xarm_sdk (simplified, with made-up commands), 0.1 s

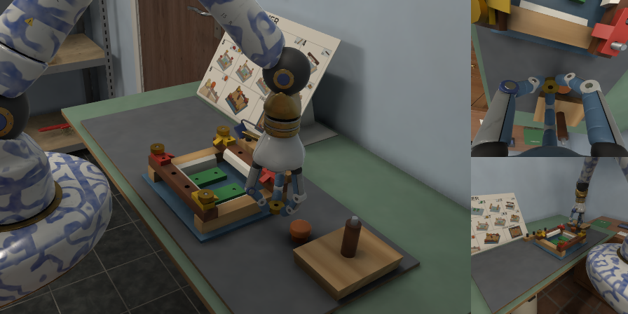R 464 -188 87, 0 -1 -100, 96 -28 0, 22, tips 0 -17 146, 17 9 146, -18 11 147. Base. Camera 1 -744 609, 48 71 -51, 84 -54 3
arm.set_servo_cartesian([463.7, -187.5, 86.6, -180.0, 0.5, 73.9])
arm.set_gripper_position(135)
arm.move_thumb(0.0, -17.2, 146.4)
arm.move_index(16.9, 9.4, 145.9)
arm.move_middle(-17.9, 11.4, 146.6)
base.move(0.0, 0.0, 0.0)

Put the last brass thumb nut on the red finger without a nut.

arm.set_servo_cartesian([472.5, -177.2, 94.4, -180.1, 0.1, 95.4])
arm.set_gripper_position(46)
arm.move_thumb(0.0, -1.3, 138.4)
arm.move_index(-3.1, 0.4, 134.9)
arm.move_middle(3.0, -2.6, 134.6)
